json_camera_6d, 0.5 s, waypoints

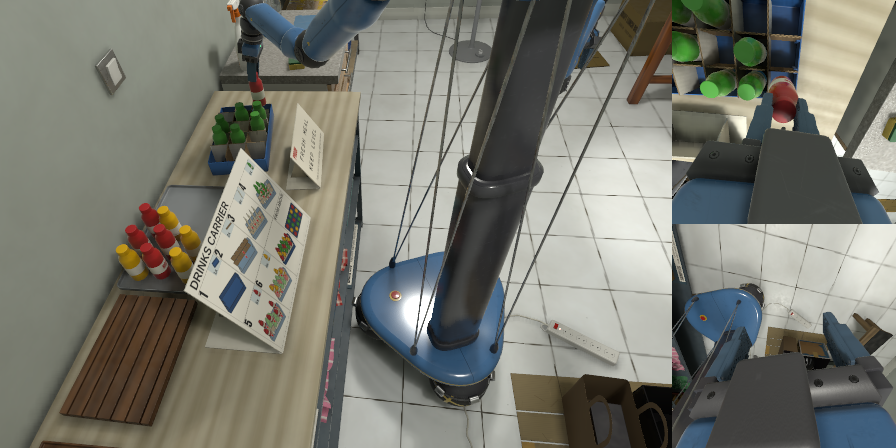R 740 -496 1383, 7 64 76, 96 -24 11, 94. L -279 -503 1460, -13 63 77, 9 -77 64, 29. Base. Camera 1761, -7 -64 -76
{"right": {"position": [0.740, -0.496, 1.383], "rotation": [-0.253, -0.726, 0.639, 0.965, -0.239, 0.110], "gripper": 0.094}, "left": {"position": [-0.279, -0.503, 1.460], "rotation": [-0.988, -0.151, -0.041, 0.091, -0.765, 0.637], "gripper": 0.029}, "base": [0.000, 0.000, 0.000]}

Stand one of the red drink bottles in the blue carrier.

{"right": {"position": [0.740, -0.496, 1.383], "rotation": [-0.253, -0.726, 0.639, 0.965, -0.239, 0.110], "gripper": 0.094}, "left": {"position": [-0.273, -0.456, 1.515], "rotation": [-0.987, -0.152, -0.044, 0.090, -0.766, 0.637], "gripper": 0.023}, "base": [0.000, 0.000, 0.000]}
